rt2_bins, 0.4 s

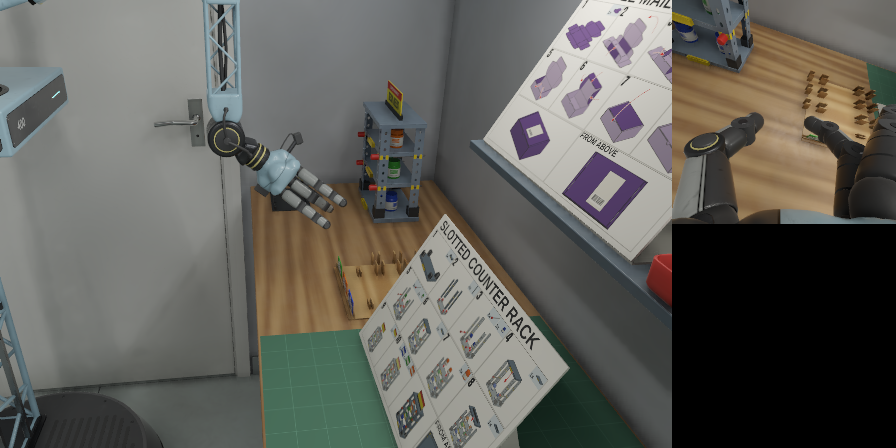R 730 139 947, 77 5 -63, 19 -97 15, 55, tips 0 -40 176, 30 123 158, 0 38 178, -30 124 157. Base. Camera 568 -1069 1509, 15 88 -45, 99 -15 3

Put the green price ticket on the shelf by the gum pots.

0 126 85 87 144 85 106 163 128 128 128 128 128 128 128 128 128 128 128 128 128 128 128
